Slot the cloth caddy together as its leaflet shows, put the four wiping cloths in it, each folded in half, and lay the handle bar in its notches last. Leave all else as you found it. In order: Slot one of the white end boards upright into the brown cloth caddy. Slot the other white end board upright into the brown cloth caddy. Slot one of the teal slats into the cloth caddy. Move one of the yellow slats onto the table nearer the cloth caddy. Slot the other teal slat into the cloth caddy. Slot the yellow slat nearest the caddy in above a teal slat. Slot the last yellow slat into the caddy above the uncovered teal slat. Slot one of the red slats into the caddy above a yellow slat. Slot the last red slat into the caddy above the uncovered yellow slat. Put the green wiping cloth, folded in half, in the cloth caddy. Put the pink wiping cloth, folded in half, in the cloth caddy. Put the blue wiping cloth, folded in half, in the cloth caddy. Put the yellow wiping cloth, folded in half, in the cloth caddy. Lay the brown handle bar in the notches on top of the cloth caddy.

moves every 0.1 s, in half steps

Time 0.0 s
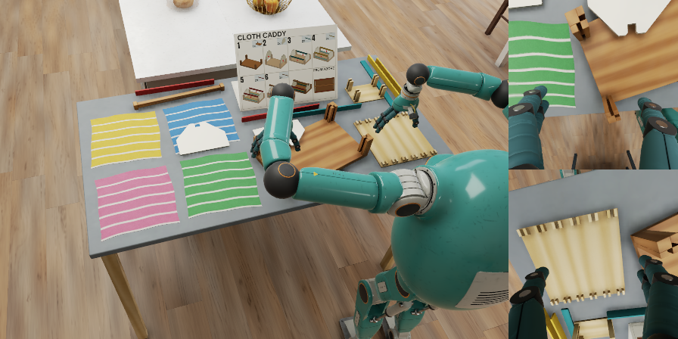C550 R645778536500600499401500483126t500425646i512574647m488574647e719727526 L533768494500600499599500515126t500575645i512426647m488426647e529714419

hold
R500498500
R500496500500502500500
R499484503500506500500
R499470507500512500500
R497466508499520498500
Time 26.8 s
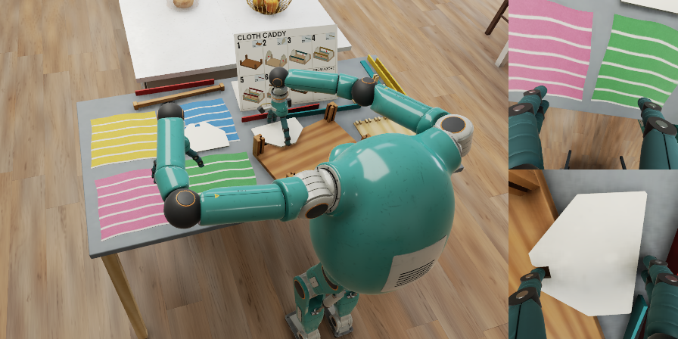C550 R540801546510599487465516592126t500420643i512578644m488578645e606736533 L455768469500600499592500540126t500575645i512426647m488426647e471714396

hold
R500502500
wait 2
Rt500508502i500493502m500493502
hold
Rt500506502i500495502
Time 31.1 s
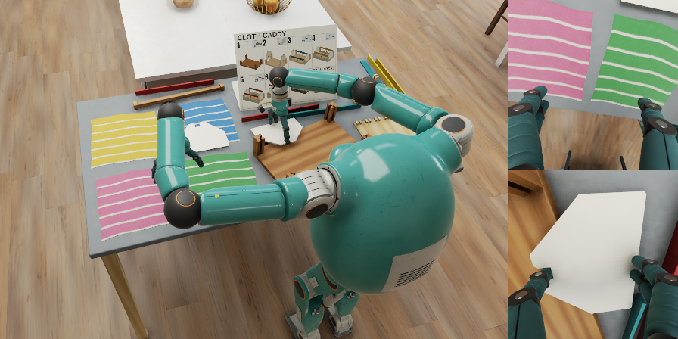C550 R540800546510599487464516592113t500433647i512563647m488562647e606736533 L455768469500600500592500540126t500575645i512426647m488426647e471714396

Rt500506500m500497500
Rt500506501i500496501
Rt500507501i500496501m500496501
Ri500495501
hold
Rm500497500
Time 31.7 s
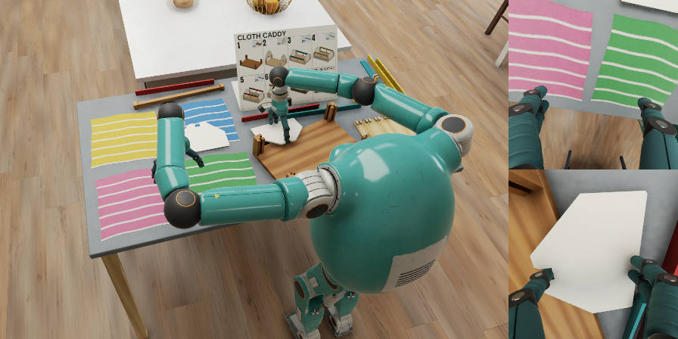C550 R540800546510599487464516592107t500435646i512561647m488558647e606736533 L455768469500600499592500540126t500575645i512426647m488426647e471714396

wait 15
R500500500500500500500
hold
Rt500506500i500495500m500498500
hold
R500500500m500498500
Rt500506501i500495500m500497500 L500500500
Rt500506501
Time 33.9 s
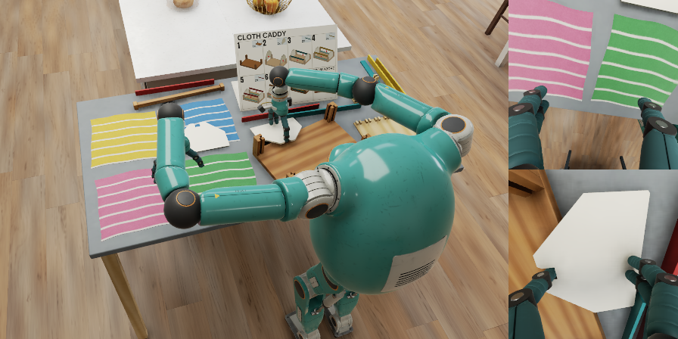C550 R540799546510599487464515592101t500439646i512558647m488556647e607736534 L455768469500600500592500540126t500575645i512426647m488426647e471714396

Rt500507501i500495501m500497500
Rm500497500
R501504502t500504501i500499501m500501500
R499506503t500494501i500509500m500512500
R500506504496502500500t500485499i500515499m500520499
R500504504496502502500t500483497i500519497m500521497
R499500503497500503500i500517496m500514497
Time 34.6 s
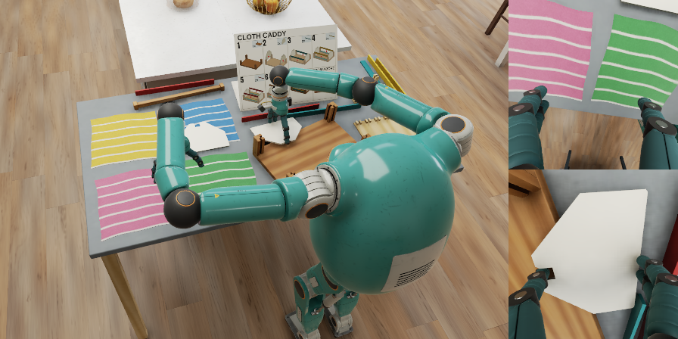C550 R540800547509599486465516592126t500424645i512573646m488574646e607736534 L455768469500600499592500540126t500575645i512426647m488426647e471714396

R499498503497500503500i500512497
R501498502497502503500t500497499i500504499
R501500502t500499499i500499500
hold
hold
hold
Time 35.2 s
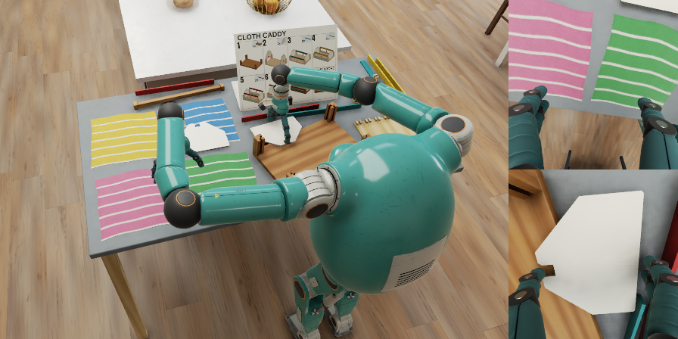C550 R540800548507599484465517592126t500421643i512579644m488578645e608736534 L455768469500600500592500540126t500575645i512426647m488426647e471714396

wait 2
Rt500501501m500497501
Rt500505503i500498501m500495502
R500502500500498500500t500502502i500497502m500498501
Rt500503501i500498501m500497501
R500504500t500499500m500501500
R498504501500498500500i500499500
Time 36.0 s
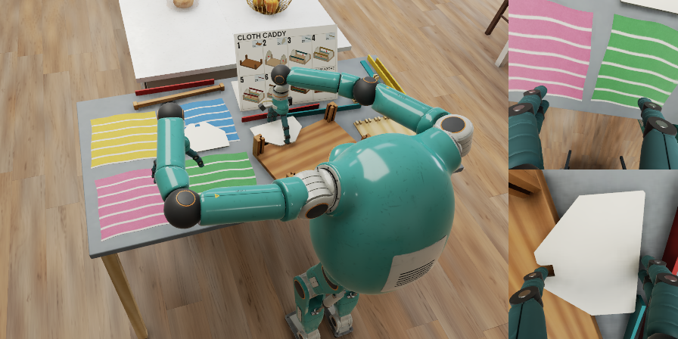C550 R540800548507599484464517592126t500423645i512576645m488575646e608737534 L455768469500600500592500540126t500575645i512426647m488426647e471714396

R497504499
R499504498
R500504500501498502500
R501504502
R500504500
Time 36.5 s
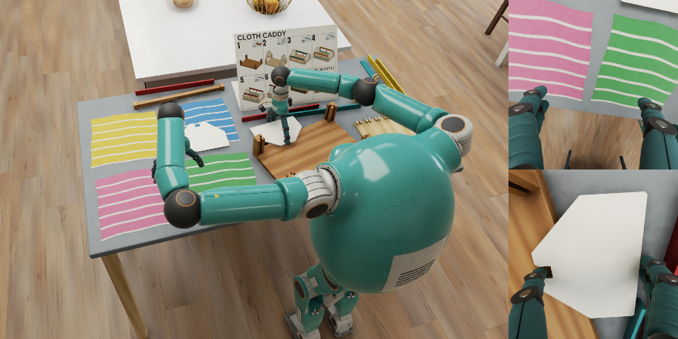C550 R540801548506599485463516591126t500422645i512576645m488576646e608737534 L455768469500600500592500540126t500575645i512426647m488426647e471714396

R500504500502500499500
R500504500502498499500
R500500500500500500500
hold
hold
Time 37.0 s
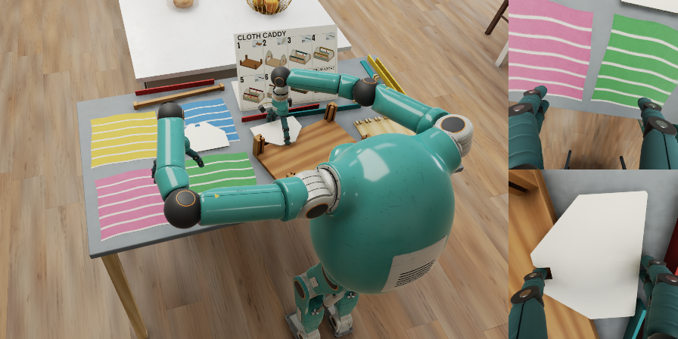C550 R540801548506599486463516591126t500422645i512576645m488576646e608737534 L455768469500600500592500540126t500575645i512426647m488426647e471714396

hold
Rm500499499
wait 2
R500500500500498500500m500501500
R499500498
R501500497
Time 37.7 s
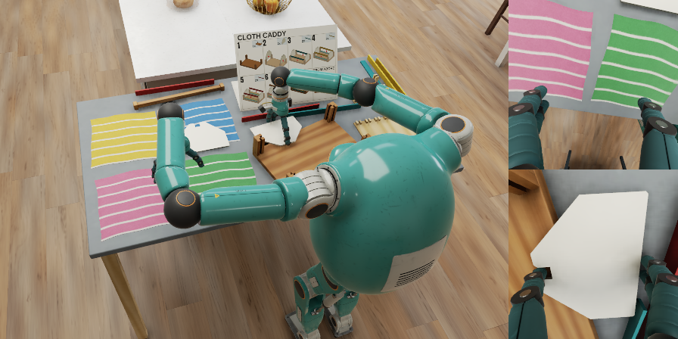C550 R540801548507599486462516591126t500422645i512576645m488576645e608737534 L455768469500600500592500540126t500575645i512426647m488426647e471714396

R502500495
R502500495500498500500
R503500492
R502500490500496500500
R502500490i500500501
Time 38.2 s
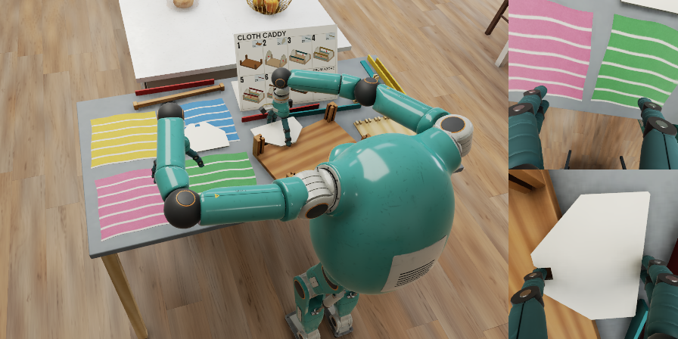C550 R540801546507599486460516590126t500422645i512576645m488577645e609738535 L455768469500600499592500540126t500575645i512426647m488426647e471714396

R503500492500496500500
R506500493500494500500
R506500493500494500500
R505500491500494500500i500499500
R505500491500494500500
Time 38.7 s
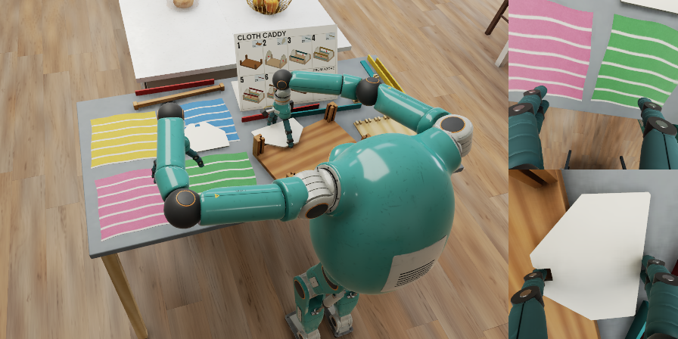C550 R542801544507599487456515588126t500422645i512577646m488577645e611738536 L455768469500600499592500540126t500575645i512426647m488426647e471714396

R506500493500492500500
R506500493500492500500
R506500493500492500500
R506500493500492500500
R506502493500492500500
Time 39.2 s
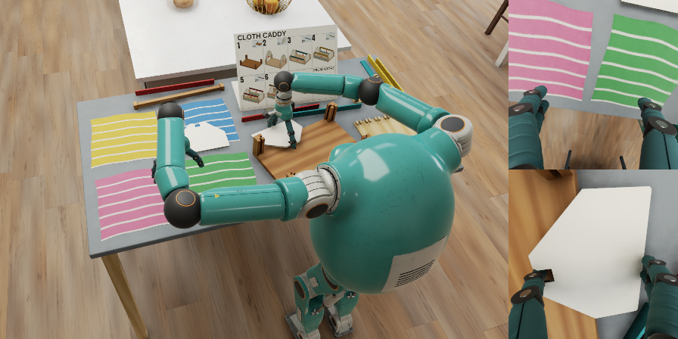C550 R543801542508599488449515585126t500422645i512577645m488577645e613739537 L455768469500600499592500540126t500575645i512426647m488426647e471714396

R504502494500492500500m500498501
R505500496497492499500i500498501
R503500497497494499500
Rt500500499
R501502497500498500500m500497501
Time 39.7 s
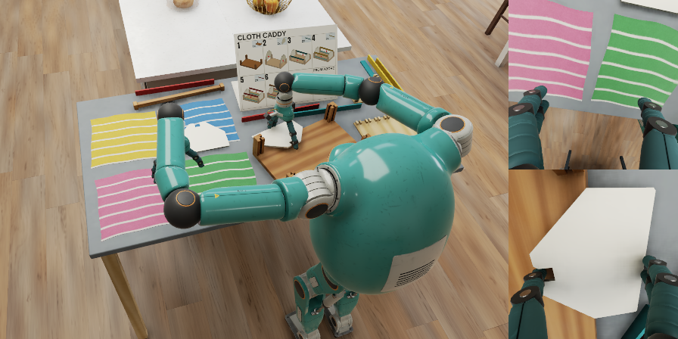C550 R544801541509599487445515582126t500422644i512578645m488578645e613739538 L455768469500600499592500540126t500575645i512426647m488426647e471714396

Rt500501500i500496502m500496502
R502500499t500501500
Ri500495502
Rm500495502
hold
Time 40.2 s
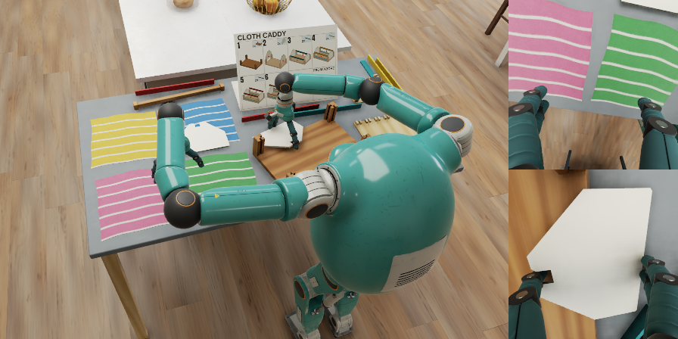C550 R544801541508599488445515582126t500423644i512576646m488576646e614739538 L455768469500600499592500540126t500575645i512426647m488426647e471714396

Ri500497501
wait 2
Rm500498501
R500500500i500499500
R498496501
R498490501m500499500
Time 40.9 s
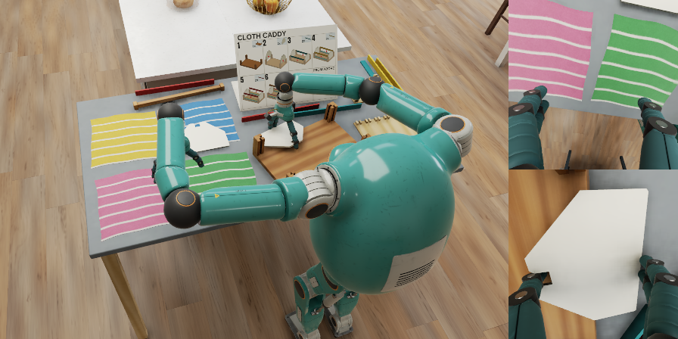C550 R544801541508599488444515582126t500423644i512574646m488575646e614739538 L455768469500600499592500540126t500575645i512426647m488426647e471714396

R499484503i500501500
R499482503m500501499
R498484501i500502499m500502499
R500488500
R500492500i500501500
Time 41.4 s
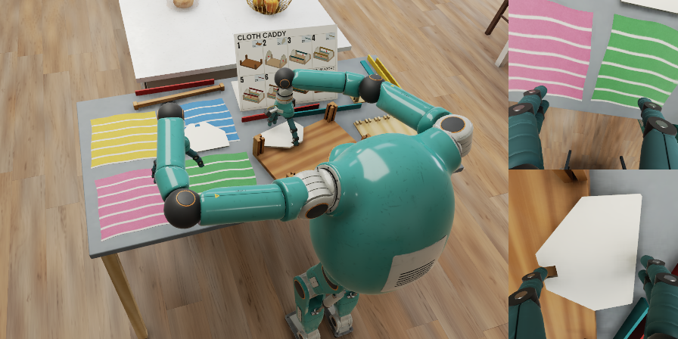C550 R544797541509599487444515582126t500423644i512575645m488575646e613737538 L455768469500600499592500540126t500575645i512426647m488426647e471714396

Rm500501500
hold
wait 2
Rt500511501i500490501m500492501
Rt500515501i500486501m500488501
R502498499501500502500t500513501m500488501
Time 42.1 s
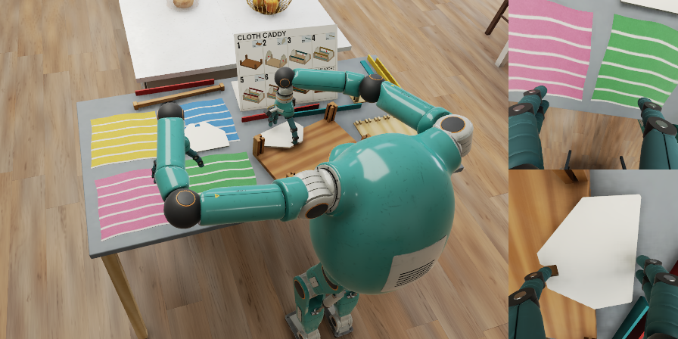C550 R544796541509599487444515582124t500430645i512570647m488571646e613737538 L455768469500600500592500540126t500575645i512426647m488426647e471714396

R503498497503500501500t500509500i500489500m500488500
R504496494505500502500t500506500i500489500m500489500
R505496491509500505500t500505500i500489500m500489500
R509494490509500507500t500504500i500489500m500489500
R510492487509500507500t500506500i500489500m500489500
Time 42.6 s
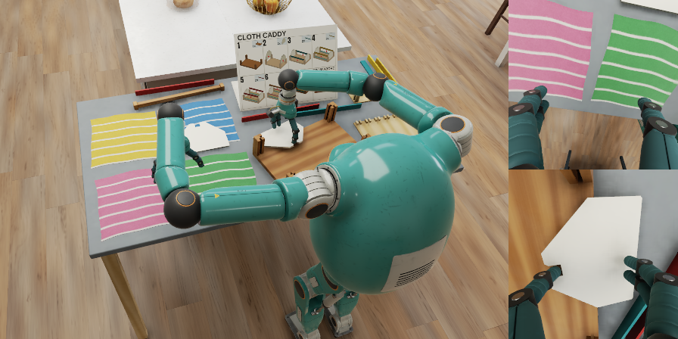C550 R545795540505600493444509582092t500443646i512552647m488553647e618737541 L455768469500600500592500540126t500575645i512426647m488426647e471714396

R511490484512498508500t500507500i500489500m500489500
R510490483513498510500t500508500i500489500m500488500
R511492484513500510500t500509500i500488500m500488500e525492513
R511492484513500510500t500509500i500488500m500488500
R511490484514500507500t500509500i500495500m500495500
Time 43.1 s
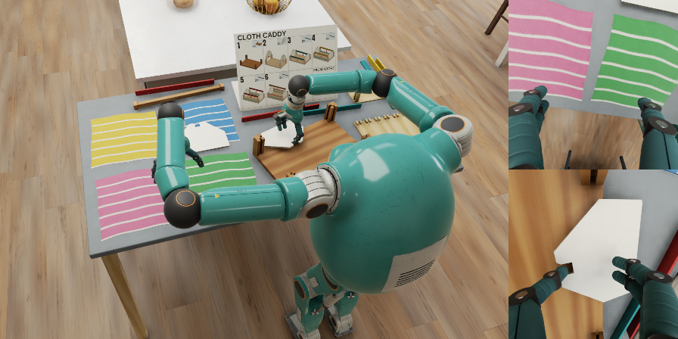C550 R547792536495600506443492582061t500456646i512534647m488534647e625735544 L455768469500600500592500540126t500575645i512426647m488426647e471714396

R510492483514500507500t500509500i500494500m500495500
R508492483513498510500t500512500m500496500
R511494484513498510500t500501499i500497499m500497499
R512494486512500508500t500504499i500495499m500494499
R511496484512500508500t500501500i500499500m500499500
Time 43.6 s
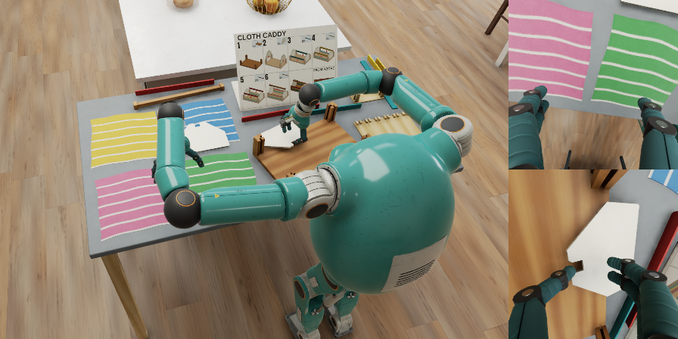C550 R550790532487597519444477580045t500465645i512527646m488528646e629735546 L455768469500600500592500540126t500575645i512426647m488426647e471714396

R511498484515500509500t500506500i500497500m500498500
R511498484515500509500t500502500i500502500m500501500
R510498483512500508500t500502500i500499500m500499500
R510498483512498508500t500501500i500502500m500501500
R509498485512498508500
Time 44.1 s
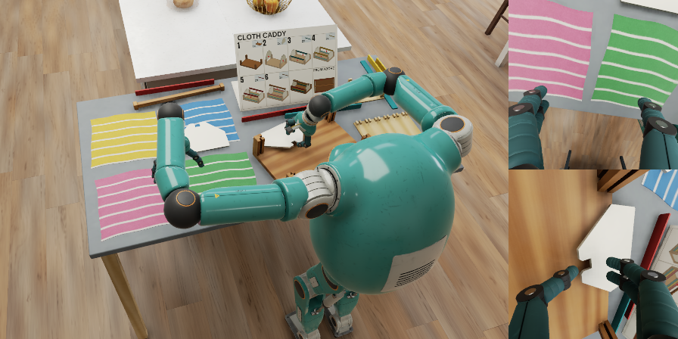C550 R553789528478593531447462576040t500470645i512527646m488527646e631735547 L455768469500600499592500540126t500575645i512426647m488426647e471714396

R510498487512500508500t500501500
R508498488511500506500
R507498491509500505500
R504500494504500505500e501494502
R503500497503500503500e501494502
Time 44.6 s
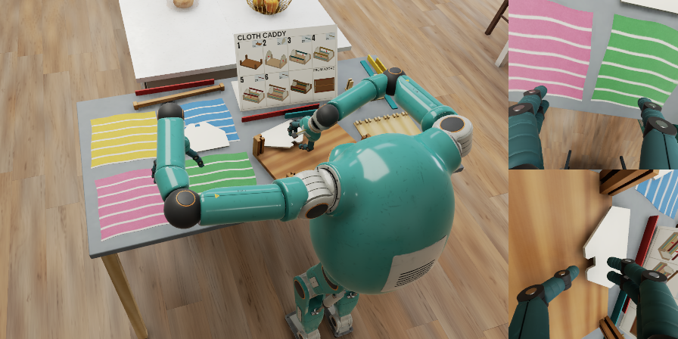C550 R555788525472588539449452572040t500471645i512528646m488528646e632735547 L455768469500600499592500540126t500575645i512426647m488426647e471714396

hold
hold
hold
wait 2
R500504500
R499506503
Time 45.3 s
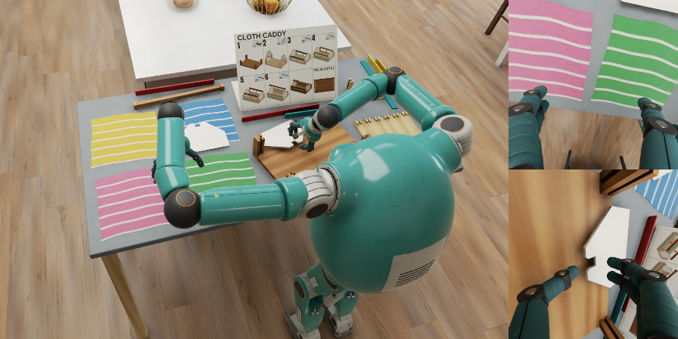C550 R555789525472587540449451571040t500471645i512528646m488528646e632735547 L455768469500600499592500540126t500575645i512426647m488426647e471714396

R498512505
R496518506
R496522506502498499500
R497520508
R495514509501500502500
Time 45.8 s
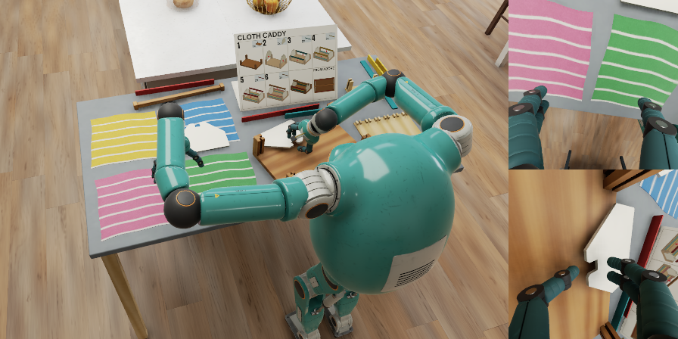C550 R554793527472587541449451570040t500471645i512528646m488528646e632738547 L455768469500600500592500540126t500575645i512426647m488426647e471714396

R493508509
R493504509
R493502509
R491502510
R492500512
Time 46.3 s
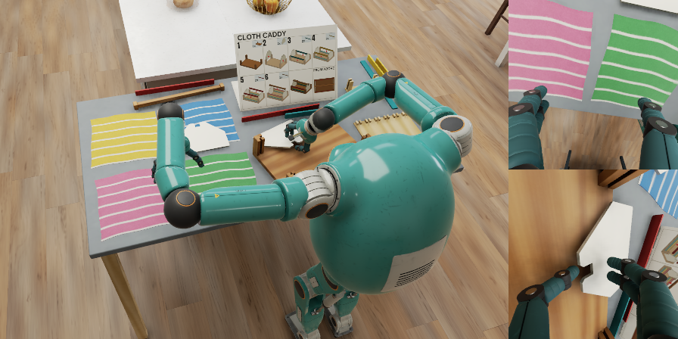C550 R552794530471587541449450571040t500471645i512528646m488528646e632738547 L455768469500600499592500540126t500575645i512426647m488426647e471714396

R492500512
R492500512
R493500509
R493500509
R494500507
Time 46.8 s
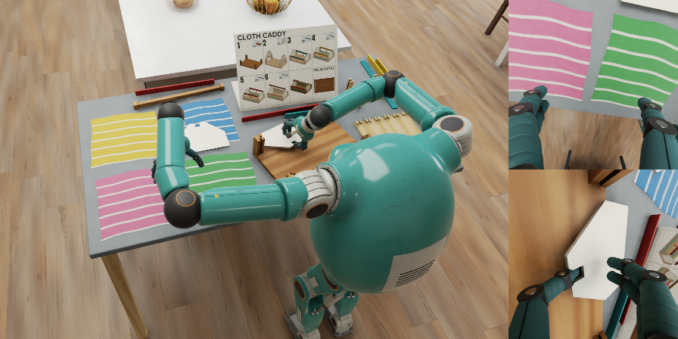C550 R550795533471587540449451571040t500471645i512528646m488528646e632738547 L455768469500600499592500540126t500575645i512426647m488426647e471714396

R496500506
R496500506
R498498505
R497494503
R497490503
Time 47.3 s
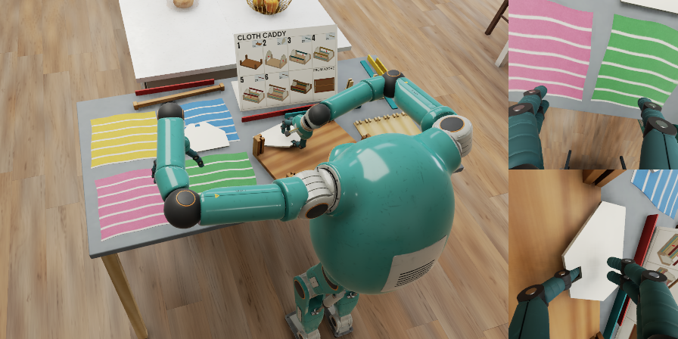C550 R549794534471587540449451571040t500471645i512528646m488528646e632738547 L455768469500600499592500540126t500575645i512426647m488426647e471714396

R497490503
R497490503
R497488503
R497486503
R497488503
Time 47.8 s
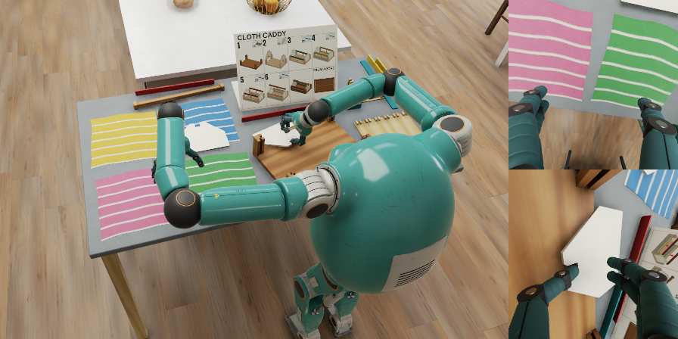C550 R548791535471587540449450571040t500471645i512528646m488528646e631736547 L455768469500600499592500540126t500575645i512426647m488426647e471714396

R498488505
R498488505
R496488506e498484501
R496488506
R497488503
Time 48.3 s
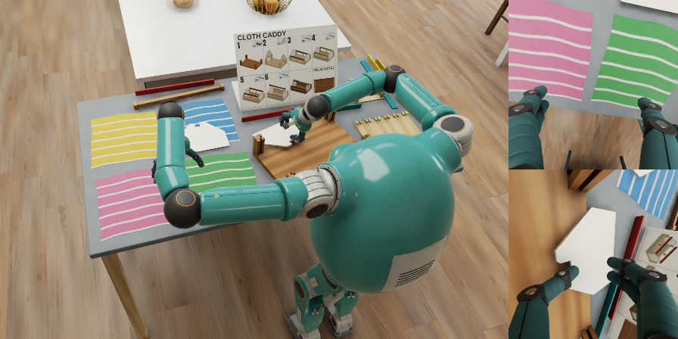C550 R547787536471587541449450570040t500471645i512528646m488528646e631733547 L455768469500600500592500540126t500575645i512426647m488426647e471714396

R499494503
R497496503
hold
hold
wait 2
R498500505
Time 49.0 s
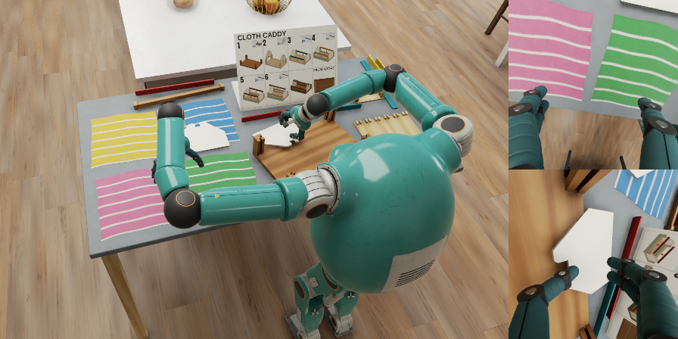C550 R547786537472587540449451571040t500471645i512528646m488528646e631732547 L455768469500600500592500540126t500575645i512426647m488426647e471714396

R493504514
R486506523
R482508529500502500500
R478510536
R476510536
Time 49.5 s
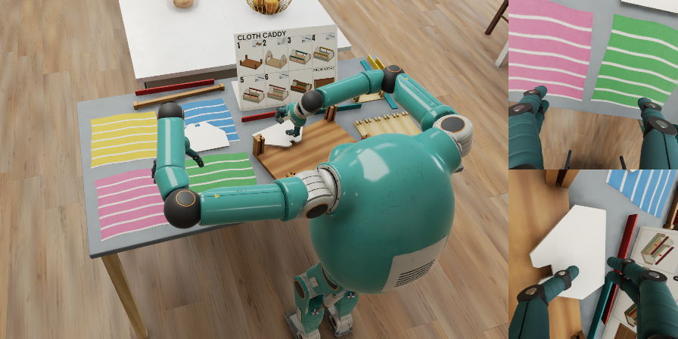C550 R543788542472587541450451571040t500471645i512528646m488528646e630733546 L455768469500600499592500540126t500575645i512426647m488426647e471714396

R476510536502502499500
R477510538
R477510538501502502500
R479510537
R479510537
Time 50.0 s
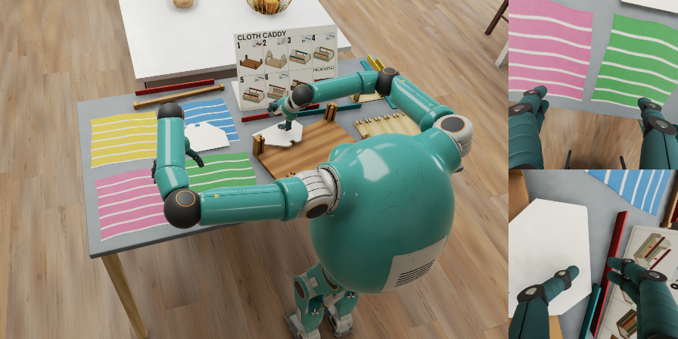C550 R536791554473587541451450572040t500471645i512528646m488528646e626735545 L455768469500600499592500540126t500575645i512426647m488426647e471714396

R478510534500502500500e482498495
R480510530e482498495
R487512521e489504496
R494514511e496506495
R500514504
